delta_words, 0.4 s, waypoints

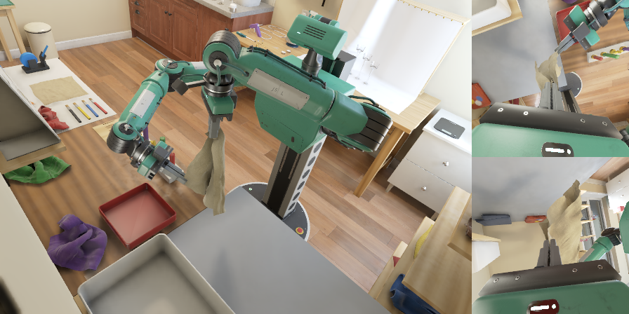R -63 641 584, 87 41 -26, 29 -1 96, 2. L 6 455 583, 0 100 1, -31 -1 95, 2. Base. Camera 1727, 10 67 74, 99 -14 0

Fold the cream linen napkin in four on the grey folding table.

R right 9 up 8 away 4 tipaway 3 cw 2 tipleft 5 close 2 L right 16 down 11 near 10 tipaway 1 ccw 12 close 2 B500500500
